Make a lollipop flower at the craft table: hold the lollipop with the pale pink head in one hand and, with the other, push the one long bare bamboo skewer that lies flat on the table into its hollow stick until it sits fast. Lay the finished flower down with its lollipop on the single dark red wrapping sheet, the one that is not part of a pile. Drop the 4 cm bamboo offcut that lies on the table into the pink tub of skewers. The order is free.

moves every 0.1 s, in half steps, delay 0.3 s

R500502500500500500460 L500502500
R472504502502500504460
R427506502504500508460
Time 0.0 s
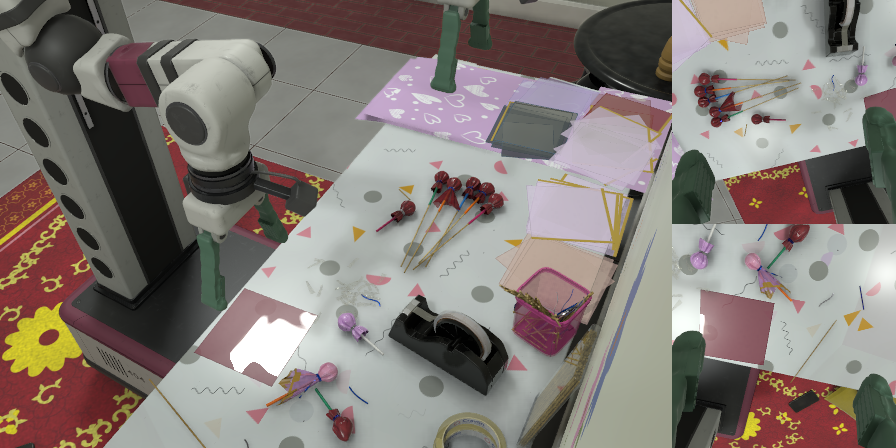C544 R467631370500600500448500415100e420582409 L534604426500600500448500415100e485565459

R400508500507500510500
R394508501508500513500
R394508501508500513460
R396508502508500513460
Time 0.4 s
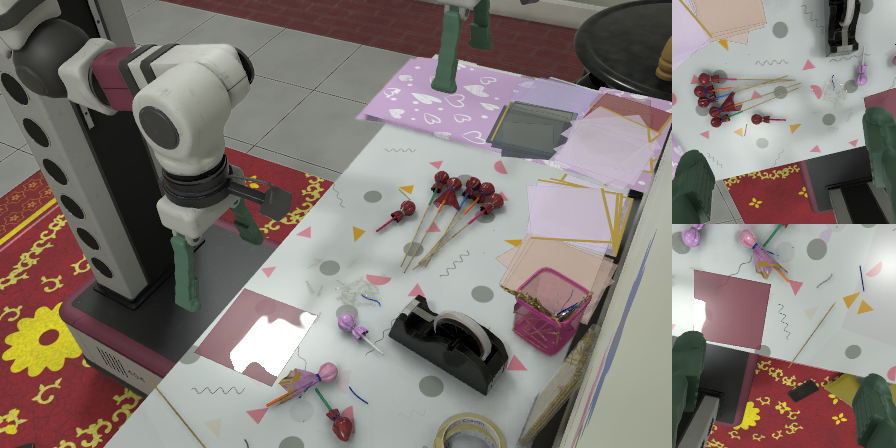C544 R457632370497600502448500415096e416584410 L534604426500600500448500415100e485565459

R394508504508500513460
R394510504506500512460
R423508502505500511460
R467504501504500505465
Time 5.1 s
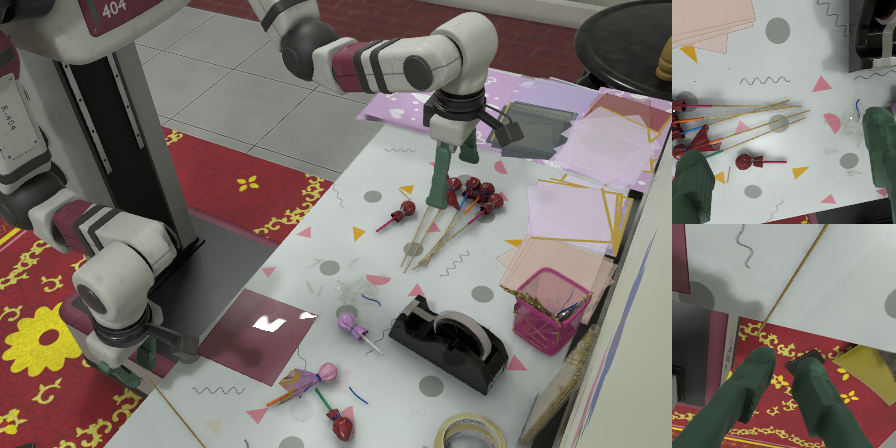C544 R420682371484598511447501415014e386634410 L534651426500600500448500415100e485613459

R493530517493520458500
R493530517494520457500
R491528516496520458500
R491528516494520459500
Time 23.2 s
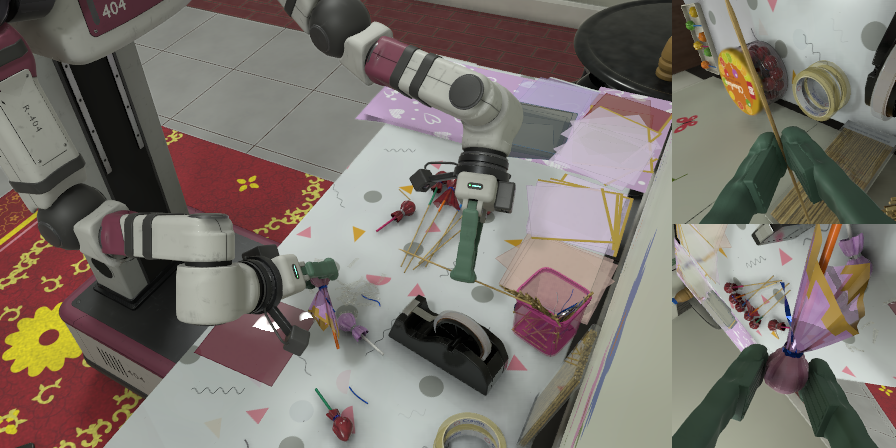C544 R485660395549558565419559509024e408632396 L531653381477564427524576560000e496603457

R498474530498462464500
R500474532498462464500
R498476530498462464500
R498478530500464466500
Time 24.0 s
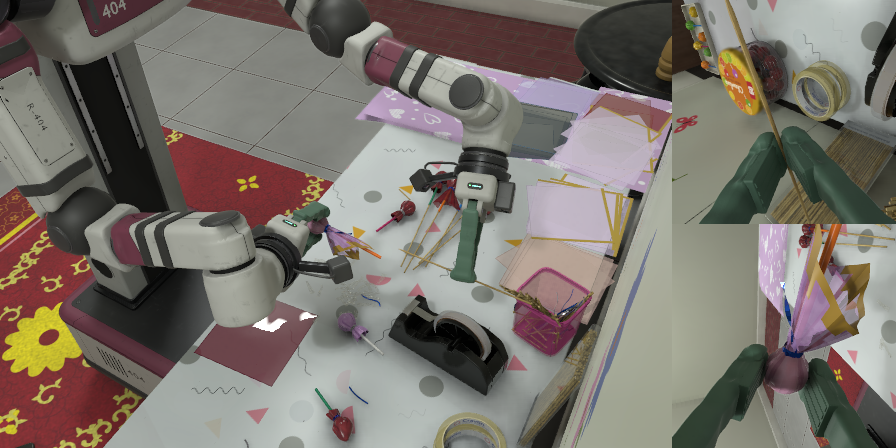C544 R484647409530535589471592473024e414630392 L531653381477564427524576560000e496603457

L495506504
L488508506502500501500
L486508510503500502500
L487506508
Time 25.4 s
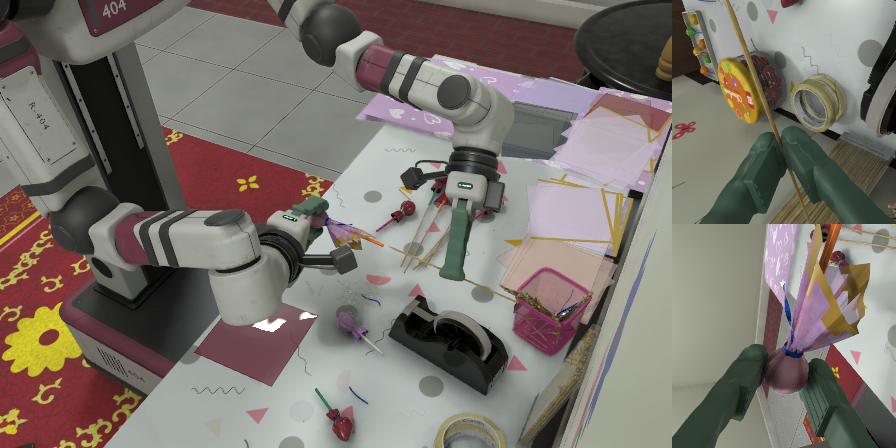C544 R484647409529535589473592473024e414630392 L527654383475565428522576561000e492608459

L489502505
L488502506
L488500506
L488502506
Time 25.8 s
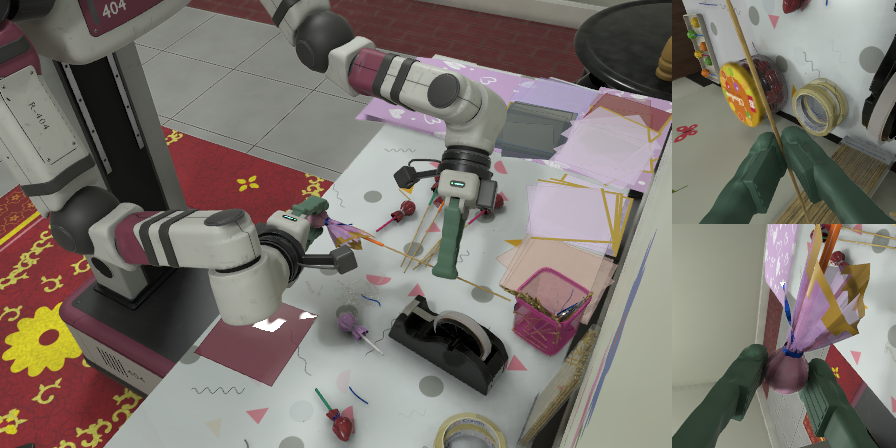C544 R484647409529535589473592473024e414630392 L525654384476565428522576561000e489611460

L490502503500500500500
hold
hold
hold
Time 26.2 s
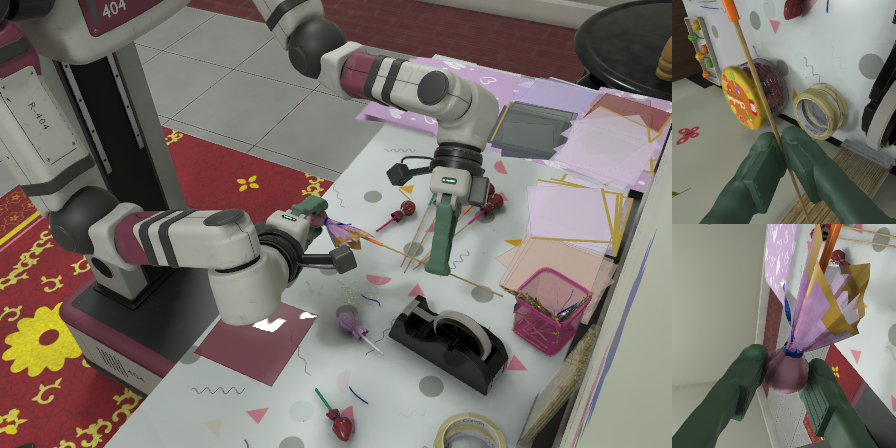C544 R484647409529535589473592473024e414630392 L523654385476565428523576561000e486614461

L501504498
L505504496
L505504496
L504502498
R500502500498500499500
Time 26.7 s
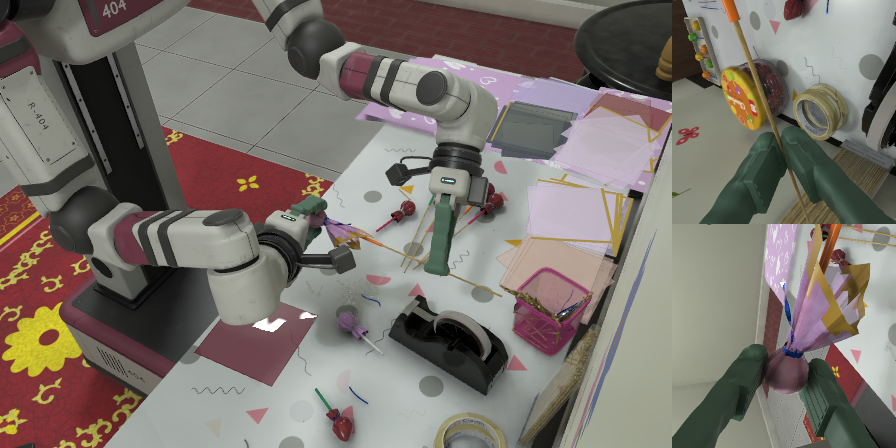C544 R484647409529535589472592473024e414630392 L523654385476565428523576561000e487613461

hold
hold
L501504498500500500519
hold
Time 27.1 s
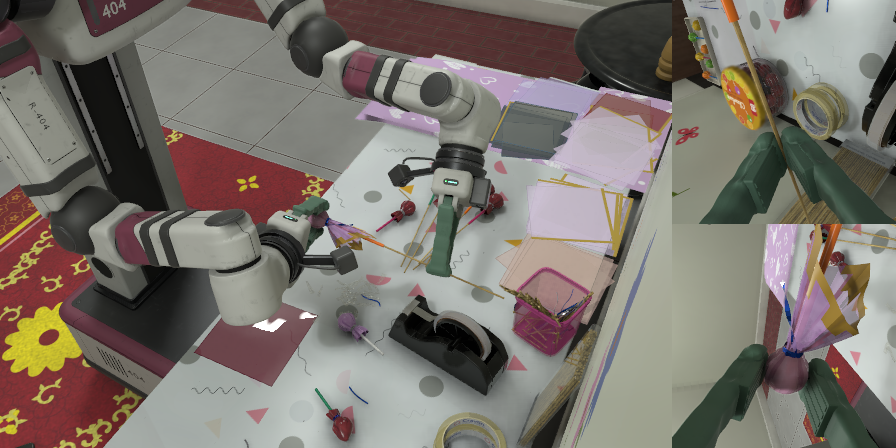C544 R484647409529536589473592472024e414630392 L524654384476565428523576561000e487613461

hold
hold
hold
L500502500
hold
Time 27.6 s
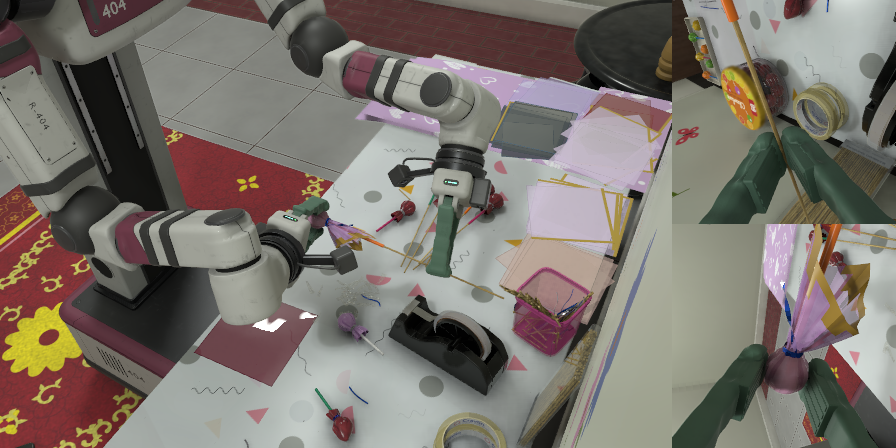C544 R484647409529536589473592472024e414630392 L524654384476565428523576561009e488613461

L500502500
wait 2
L502500501
L504494508
L506488516
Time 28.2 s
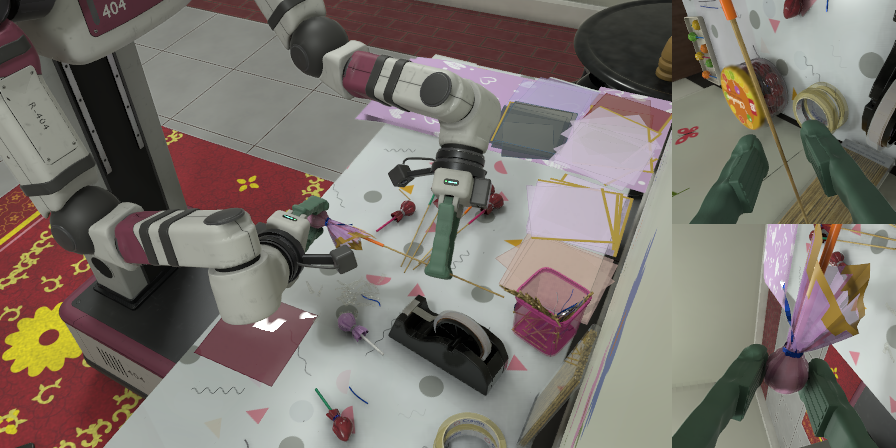C544 R484647409530536589473592472024e414630392 L524654384476565428523576561025e488613461

L509480526
L510476531
L507484522
L503496507
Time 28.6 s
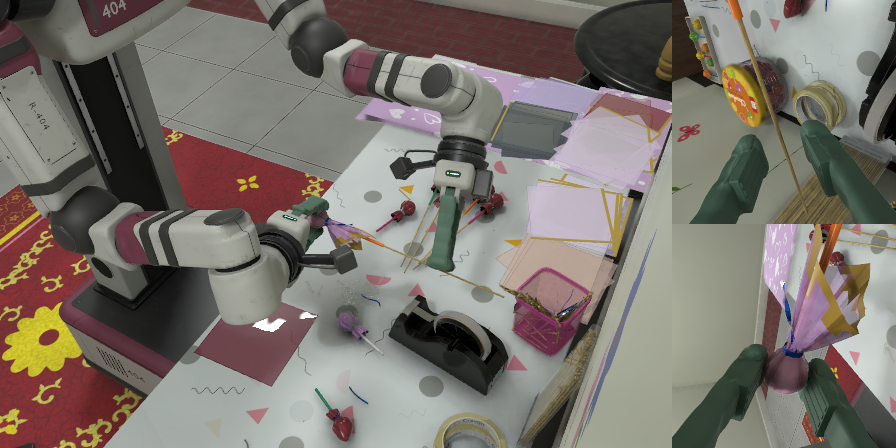C544 R484647409529536589473592472024e414630392 L525651388476565428523576561025e488614463

hold
hold
R475538497483500496500 L500522539512490501521
R450576491467498491500 L498542579522478503500
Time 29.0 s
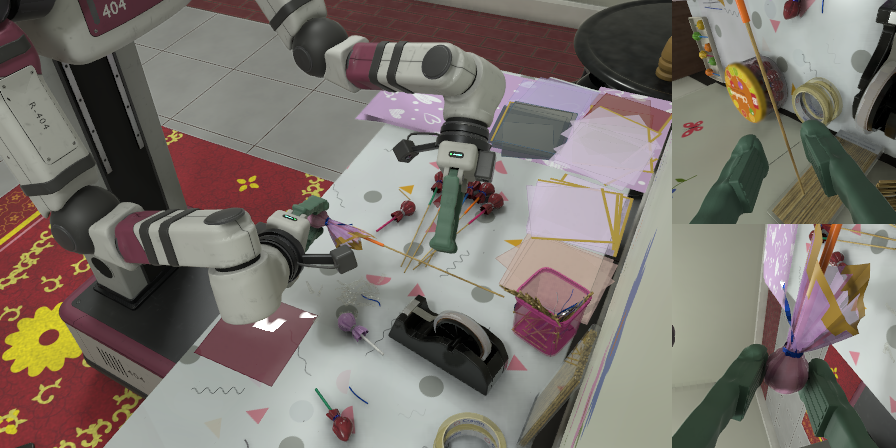C544 R484647409529536589473592472024e414630392 L526648391476565428523576561025e488615465

R443586491461498490500 L496546595527474504500
R444586490460498491500 L496548595529474504500
R443586487459500493500 L496550595529474504500
R440582485459498493500 L496550595529474504500
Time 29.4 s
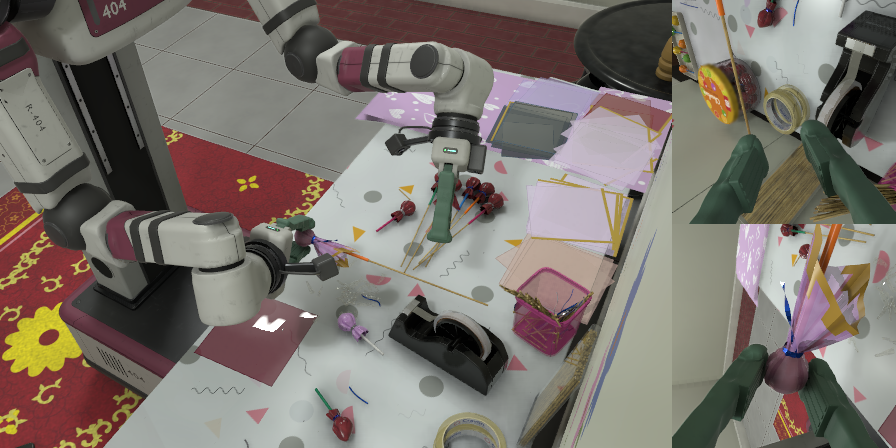C544 R477657408531548582477588458024e410632396 L526654402482572433514569571025e484620469

R436570479463494503500 L496548595529474504500
R432558474468492517500 L496548595529474504500
R430544470473490528500 L496550595529474504500
R428536466476488534500 L496548595528474502500
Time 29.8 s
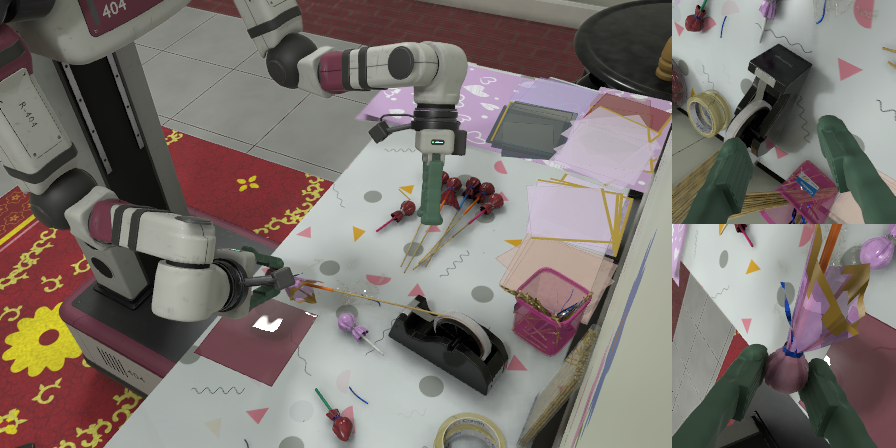C544 R464675405533568565482572433024e400634409 L525664423492585448497552585046e475627477

R431534469478486538500 L496548595528474502500
R441536473482488536500 L496548595529474504500
R463536483489494522500 L496546595528474505500
R483534493 L495546594528474505500
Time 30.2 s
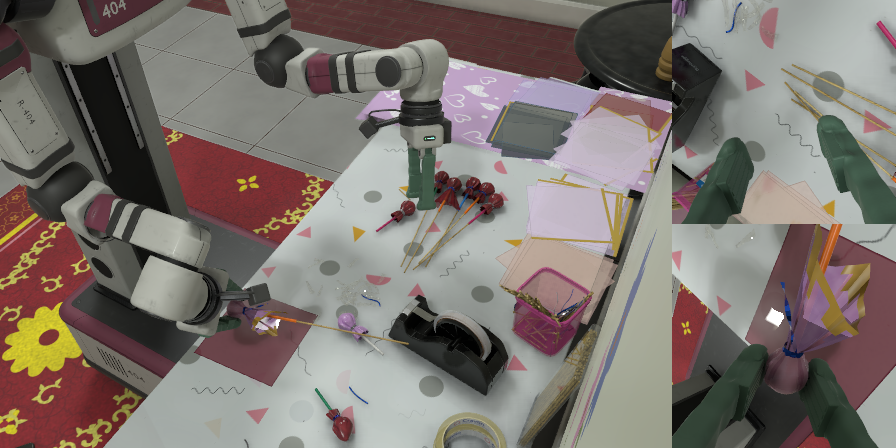C544 R448685398512585551475553419024e398634413 L524674444499594465478534592046e469631485

R492534497 L495546597529474504500
R497534500 L494546591528476502500
R500534503 L497552567520482502500
R500532503 L498556540513488502500
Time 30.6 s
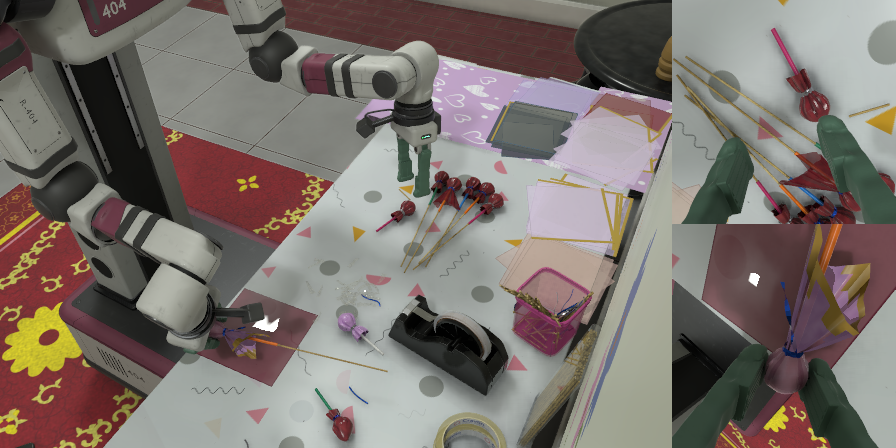C544 R441693395498589546472544415024e399634412 L523685468500599489457510590046e465633495

R500520500 L499536519
R500510500499500502500 L499512504
hold
R500504500
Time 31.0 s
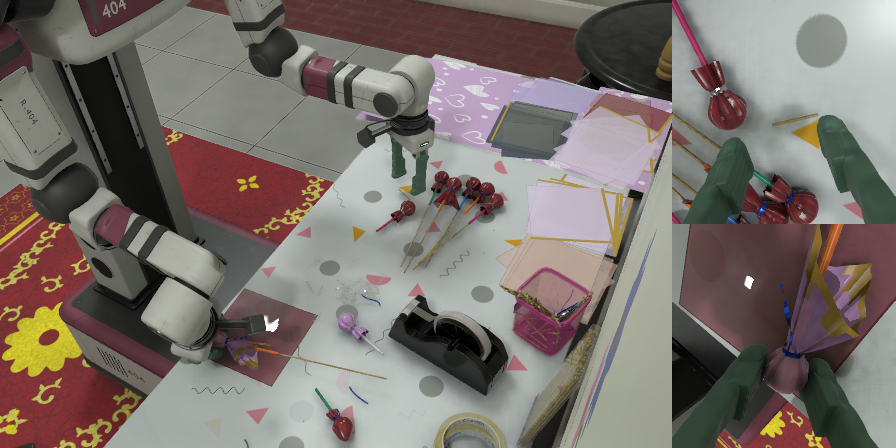C544 R441698395499589546473544414024e399634412 L522694478499600500448500585046e465633497

hold
hold
hold
L501500498
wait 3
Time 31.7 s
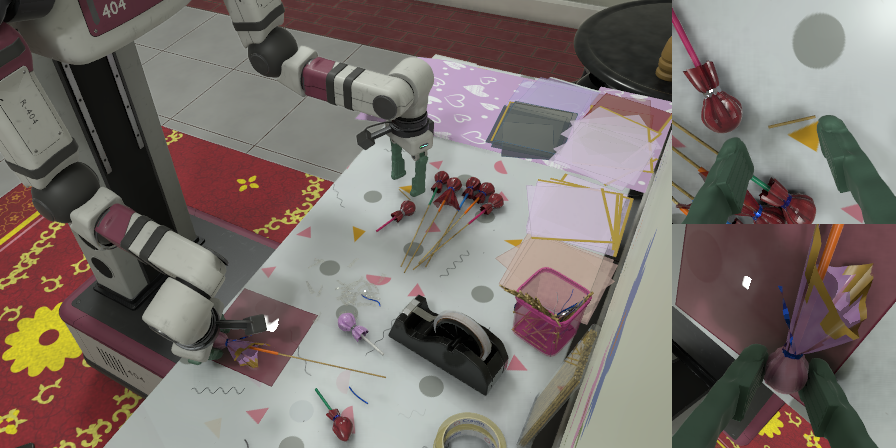C544 R441699395498589545473543414023e400634412 L522695478500600500448500585046e465633498

R498504499500500500513
hold
hold
R500502500
hold
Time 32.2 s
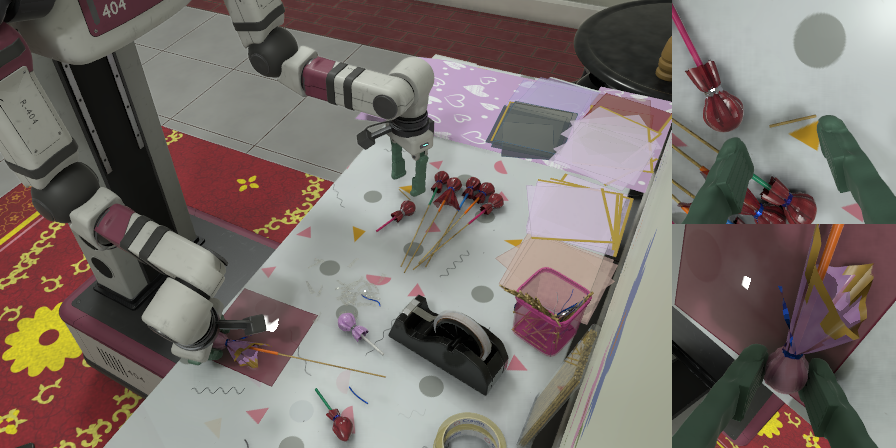C544 R441699395499589545473543414023e399634412 L522694478500600500448500585046e465633497

hold
hold
hold
hold
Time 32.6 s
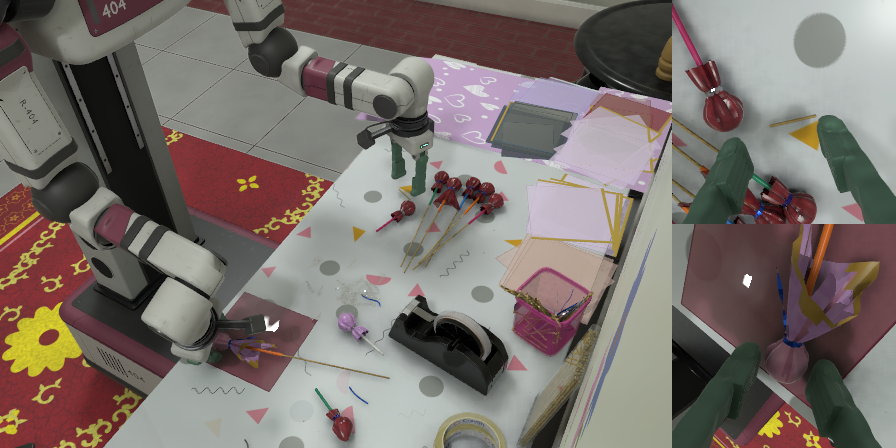C544 R441698395499589545473543414036e399634412 L522694478500600500448500585046e465633497

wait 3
R500498497
R501486491
R502464484
R501438474
R502444477502500501500
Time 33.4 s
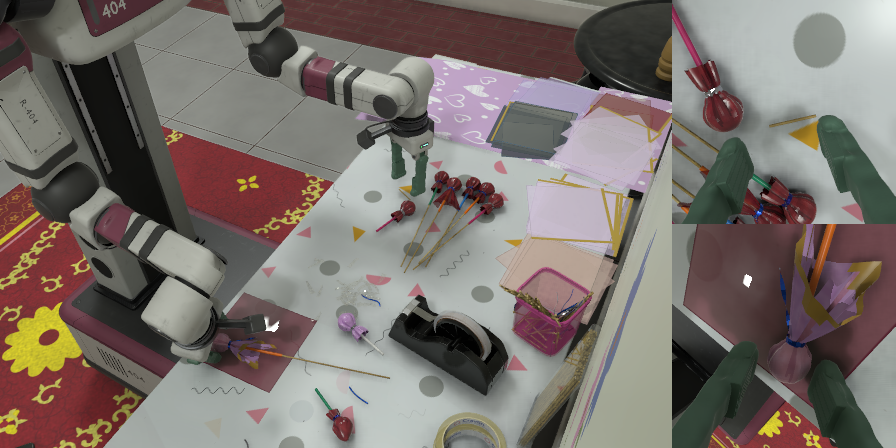C544 R441697395498589545473543414037e399634411 L522694478500600500448500585046e465633498

R501474488
hold
hold
hold
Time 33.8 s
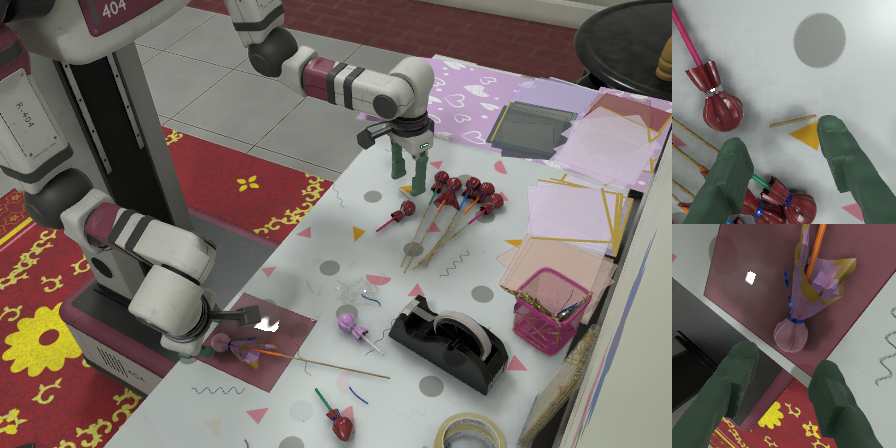C544 R441686390498589545473543414037e398634408 L522694478500600500448500585046e465633498

L499514504
L498526506501502498500
L497530508
L497526508500502500500
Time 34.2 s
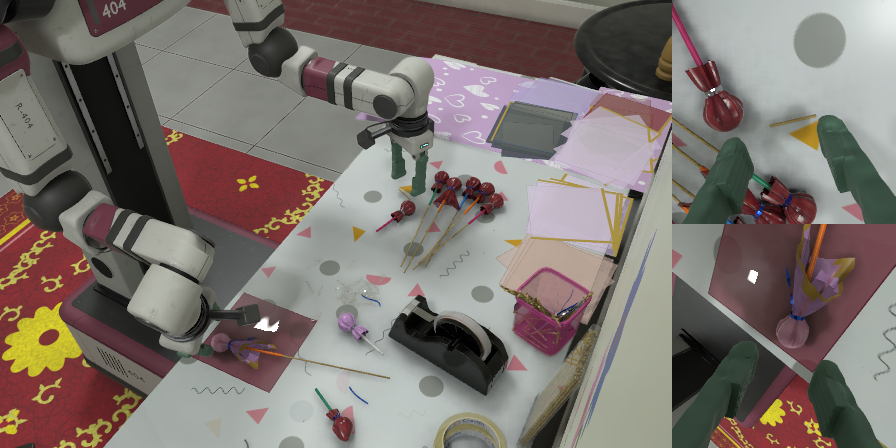C544 R441686390498589546473544414037e398634408 L522695478500600500448500585046e465633498

L499516504
L500508500
hold
L500502500
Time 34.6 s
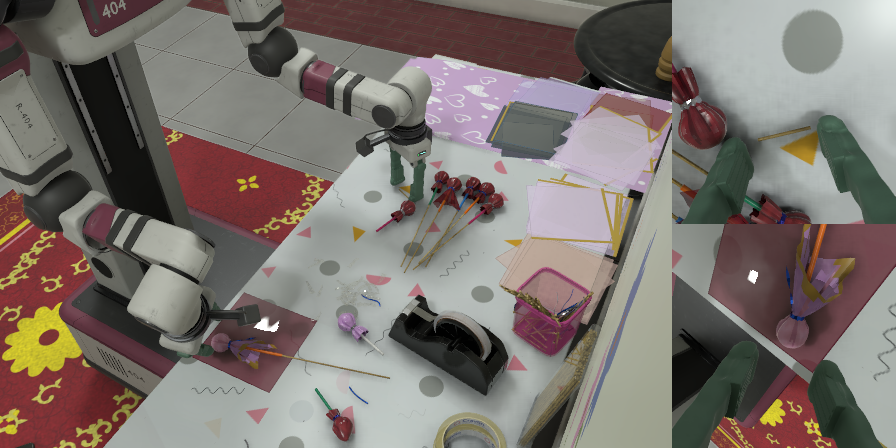C544 R441686390498589546473544414037e398634408 L522700480500600500449500586046e465633498

hold
L500508500
L500512500
L501514498
L501514498
L500502500500500500497
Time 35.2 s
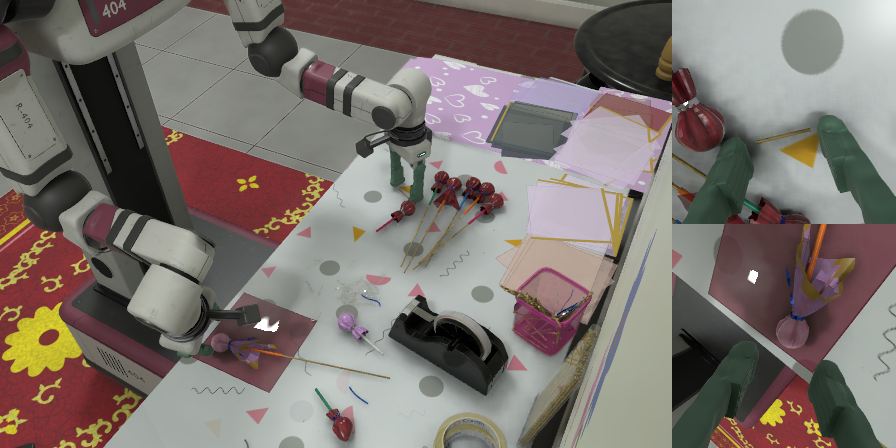C544 R441686390498589546473544414037e398634408 L522701480500600500449500586046e465633498

hold
hold
L500502500500500500490
L500502500500500500504
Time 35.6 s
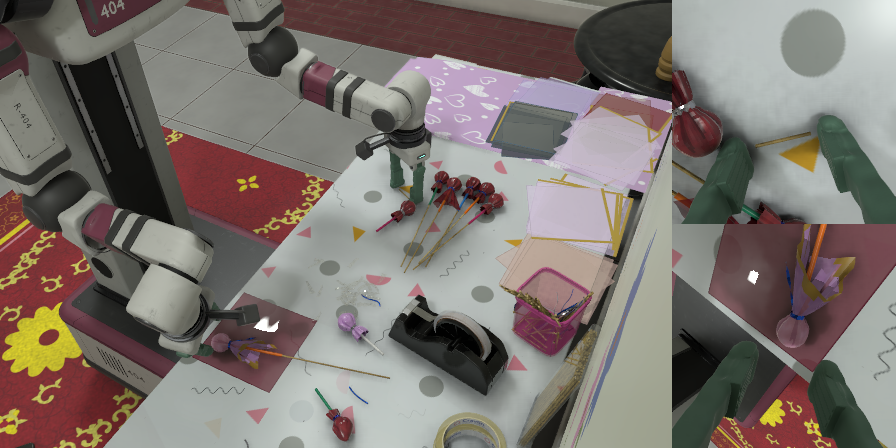C544 R441686390498589546473544414037e398634408 L521701480500600500449500586046e465633498

L503504500500500500506
hold
L503506500
L502510501498500499500
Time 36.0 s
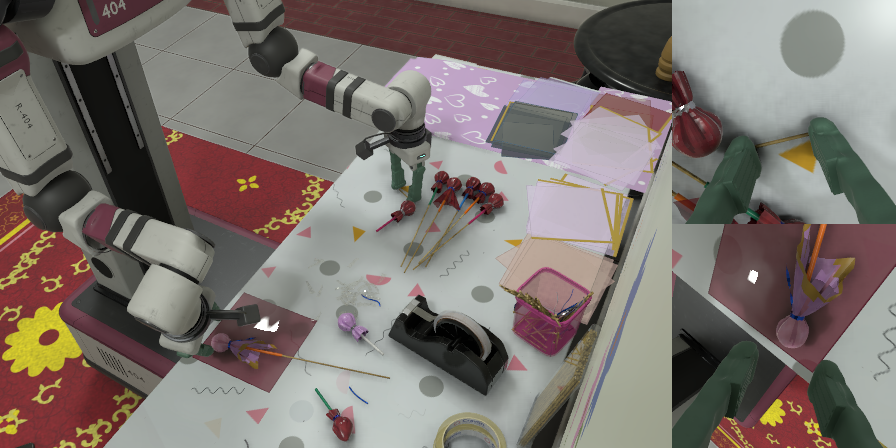C544 R441686390498589546473544414037e398634408 L521701480500600500449500586035e465633498

L504512498
L505512496500500500494
hold
hold
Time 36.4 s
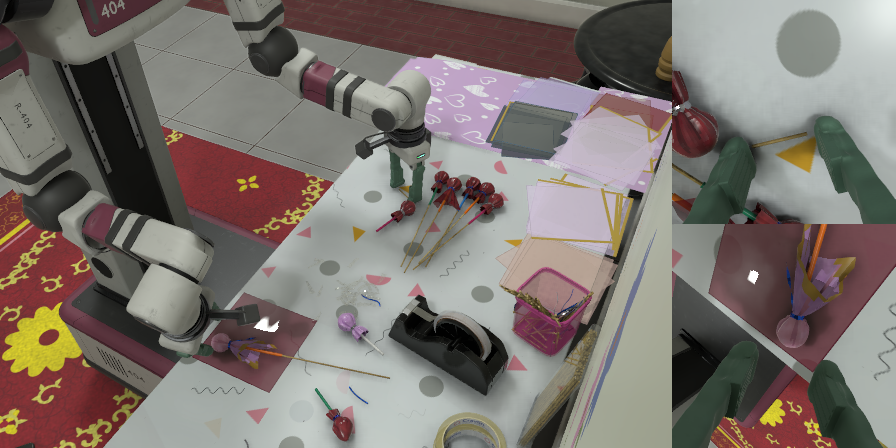C544 R441686390498589546473544414037e398634408 L521701481500600500449500586044e465633498

hold
hold
L502512501498500499496
hold
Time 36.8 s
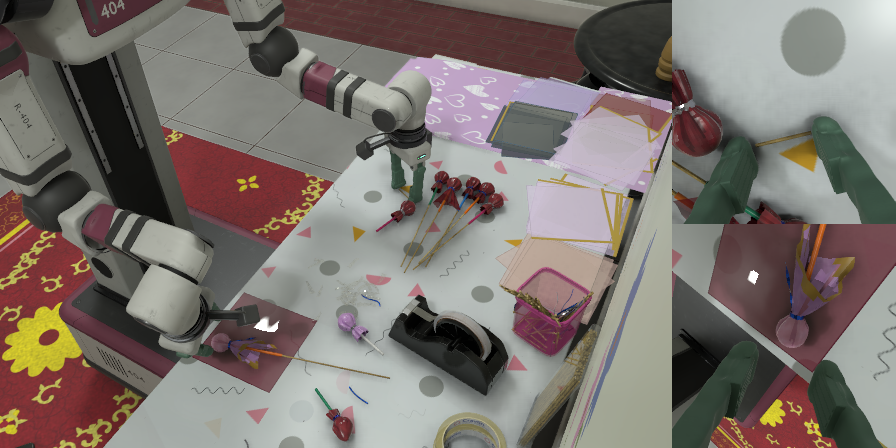C544 R441686390498589546473544414037e398634408 L522701480500600500449500586039e465633498

hold
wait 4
L502504501500500500500
hold
hold
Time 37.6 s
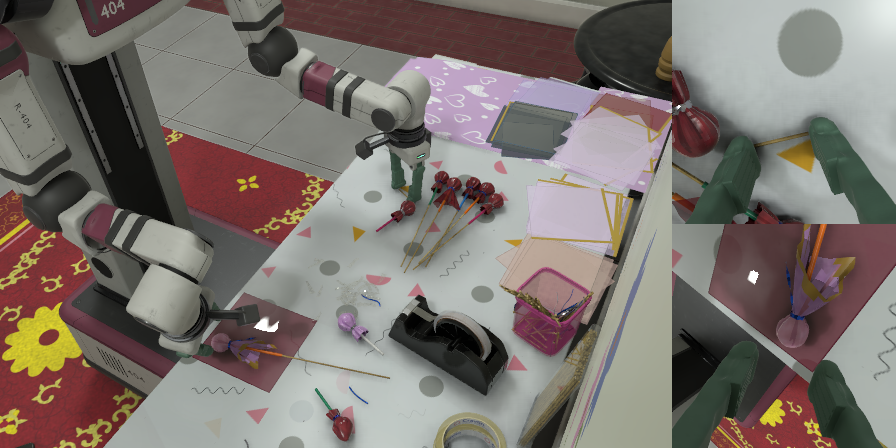C544 R441686390498589546473544414037e398634408 L521701480500600500449500586036e465633498

hold
hold
L501500498
L500494500
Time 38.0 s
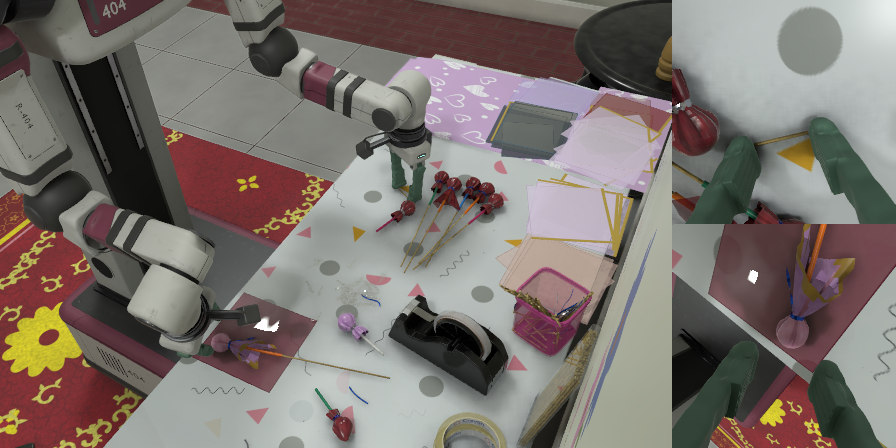C544 R441686390498589546473544414037e398634408 L522701480500600500449500586035e465633498

L500488500
L500484500
L500476500
L500472500
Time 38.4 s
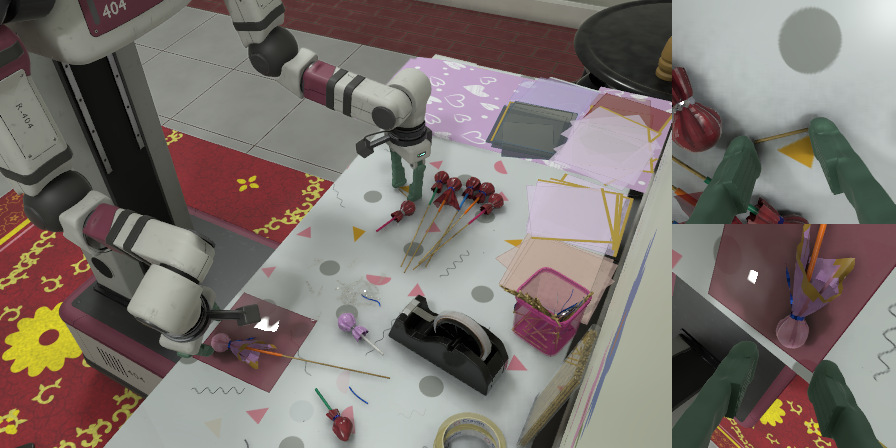C544 R441686390498589546473544414037e398634408 L522700480500600500449500586035e465633498

L500484500
hold
L500502500
hold
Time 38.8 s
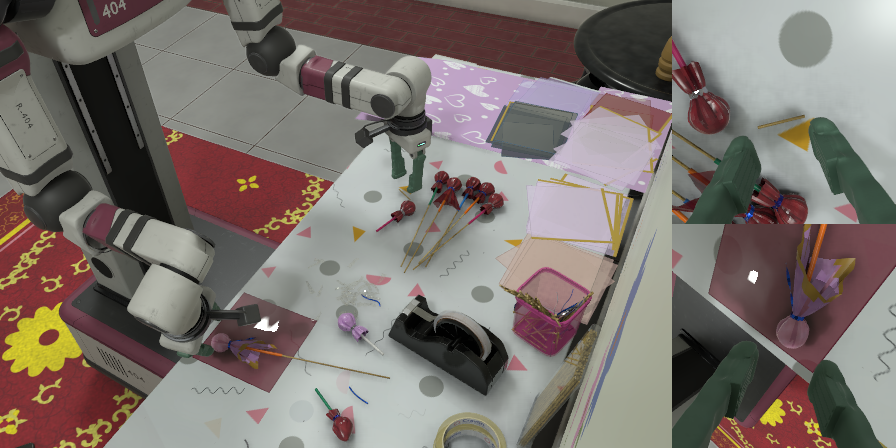C544 R441686390498589546473544414037e398634408 L522694480500600500449500586035e464633499

L500506500500500500505
L501520498
L500534497
L500536497
L501528498
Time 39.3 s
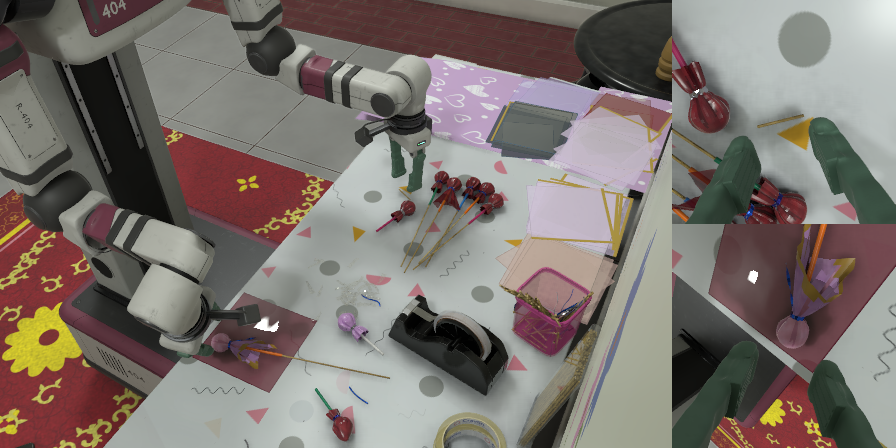C544 R441686390498589546473544414037e398634408 L522696480500600500449500586035e464633499

L500522500
L500518500
L500516500
L500516500499500502492
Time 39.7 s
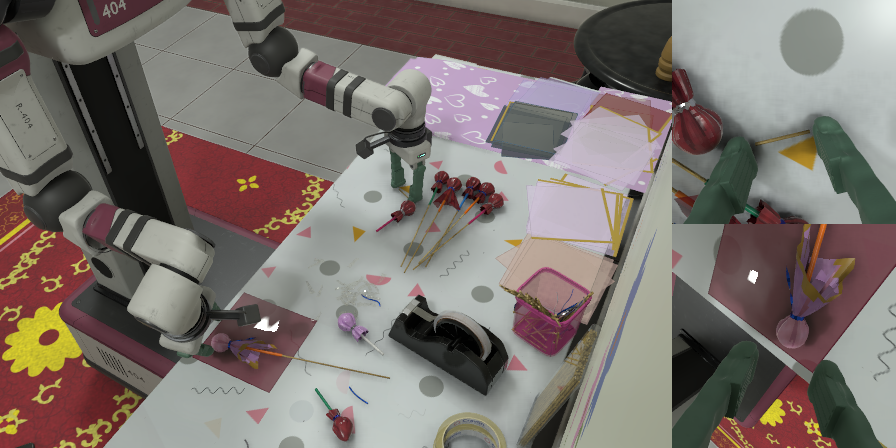C544 R441686390498589546473544414037e398634408 L522701480500600500449500586040e465633498

hold
hold
hold
hold
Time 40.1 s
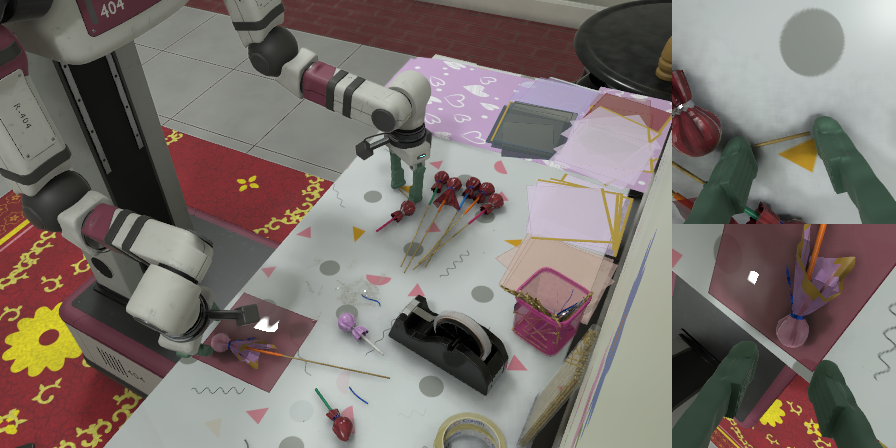C544 R441686390498589546473544414037e398634408 L522701480500600500449500586040e465633498

L500516500500500500504
L500516500500500500497
hold
hold
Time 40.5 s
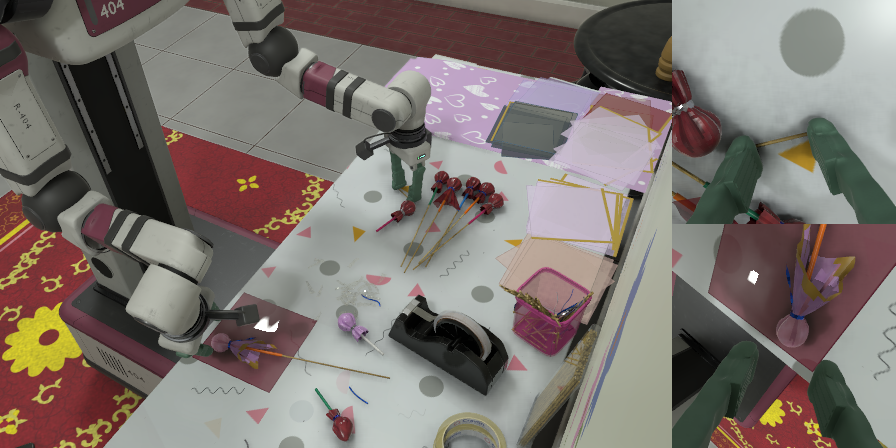C544 R441686390498589546473544414037e398634408 L522701480500600500449500586033e465633498

L500516500499500502496
L500516500499500502509
hold
L500516500500500500497
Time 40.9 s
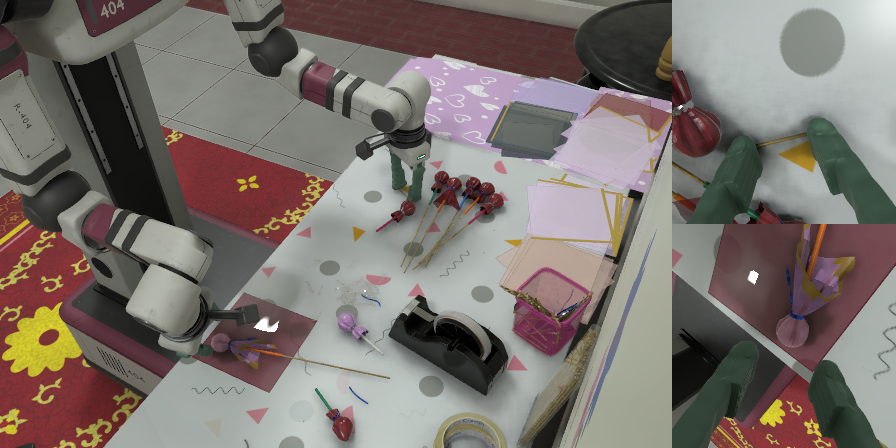C544 R441686390498589546473544414037e398634408 L522702480500600500449500586033e465633498

hold
hold
hold
hold
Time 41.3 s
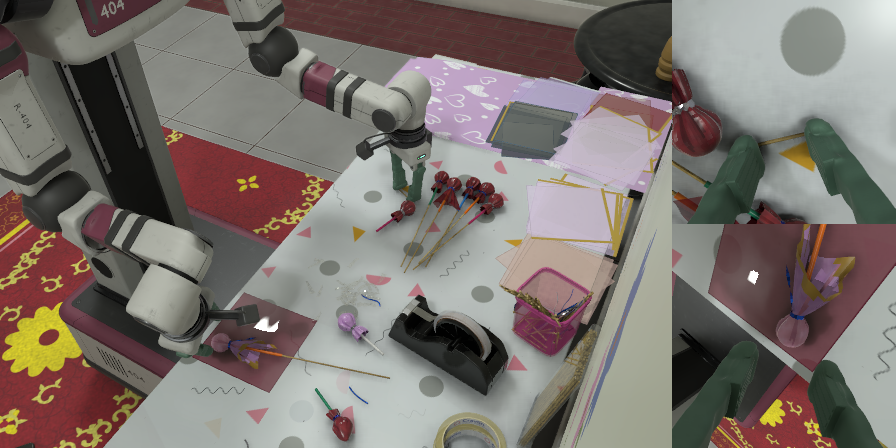C544 R441686390498589546473544414037e398634408 L522701480500600500449500586032e465633497

L502504501
hold
hold
hold
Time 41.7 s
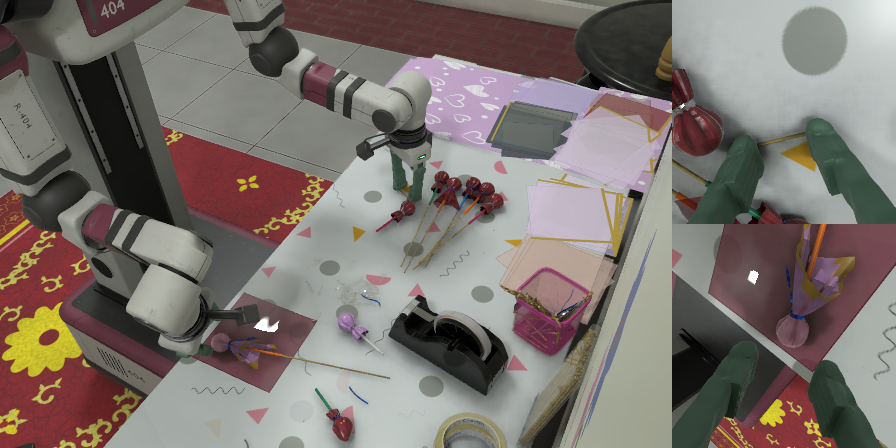C544 R441686390498589546473544414037e398634408 L522701480500600500449500586031e466633497

hold
L501502498
L500496500500500500490
L500490500500500500490
L501488498498500499470
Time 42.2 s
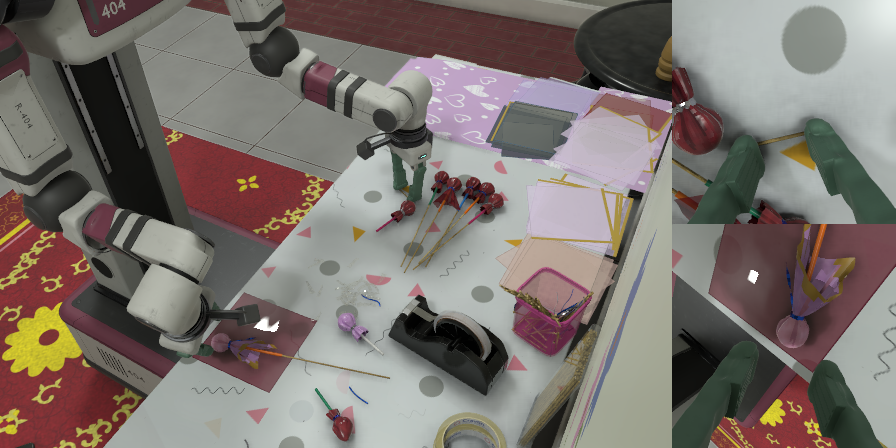C544 R441686390498589546473544414037e398634408 L522701480500600500449500586030e465633498

L506494495489500492500
L510500490478500487500
L510502490474500484500
L511502488474500484500
